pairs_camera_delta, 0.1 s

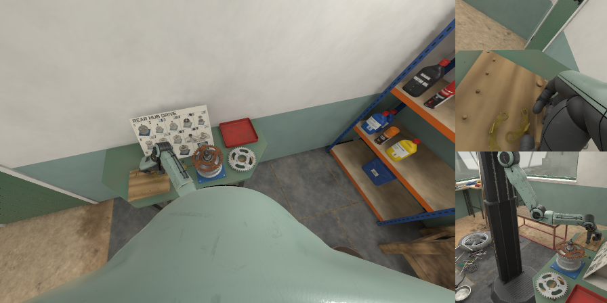R -432 126 946, 0 53 85, -100 -2 1, 25, tips 22 26 128, 22 87 131, 8 53 90, -14 49 79. Base. Head -3 58. Camera 894, 0 -53 -85

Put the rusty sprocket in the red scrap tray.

position x=+11 y=-10 z=-15 rotation rx=+0.0 ry=+1.9 rz=+3.0 grip=+1 thumb thumb_x=+0 thumb_y=+0 thumb_z=+0 index index_x=+0 index_y=+0 index_z=+0 middle middle_x=+0 middle_y=+0 middle_z=-1 ring ring_x=+0 ring_y=+0 ring_z=+0 | base forward=+0 left=+0 turn_left=+0.0
